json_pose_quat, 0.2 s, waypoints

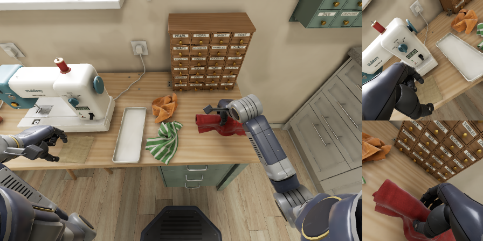R 507 -172 339, 0 0 -100, 100 0 0, 37, tips 16 22 124, 21 74 126, 4 74 126, -13 73 121, -27 69 109. L 328 398 419, 0 0 -100, -100 0 0, 32, tips 15 -14 125, 15 -79 126, 6 -43 74, -10 -41 66, -22 -39 59. Base. Head 0 55. Camera 105 1 904, 57 0 -82, 0 -100 0
{"right": {"position": [0.507, -0.172, 0.339], "rotation": [0.000, 0.709, 0.705, -0.002], "gripper": 0.037, "thumb": [0.016, 0.022, 0.124], "index": [0.021, 0.074, 0.126], "middle": [0.004, 0.074, 0.126], "ring": [-0.013, 0.073, 0.121], "little": [-0.027, 0.069, 0.109]}, "left": {"position": [0.328, 0.398, 0.419], "rotation": [0.000, -0.706, 0.709, 0.000], "gripper": 0.032, "thumb": [0.015, -0.014, 0.125], "index": [0.015, -0.079, 0.126], "middle": [0.006, -0.043, 0.074], "ring": [-0.010, -0.041, 0.066], "little": [-0.022, -0.039, 0.059]}, "base": [0.000, 0.000, 0.000], "head": [0.001, 0.961]}

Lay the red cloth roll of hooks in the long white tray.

{"right": {"position": [0.508, -0.169, 0.341], "rotation": [0.003, 0.703, 0.712, 0.001], "gripper": 0.022, "thumb": [0.016, 0.039, 0.120], "index": [0.020, 0.064, 0.124], "middle": [0.004, 0.069, 0.124], "ring": [-0.013, 0.071, 0.122], "little": [-0.028, 0.070, 0.109]}, "left": {"position": [0.328, 0.399, 0.419], "thumb": [0.015, -0.015, 0.125], "index": [0.015, -0.078, 0.126], "little": [-0.021, -0.039, 0.059]}}
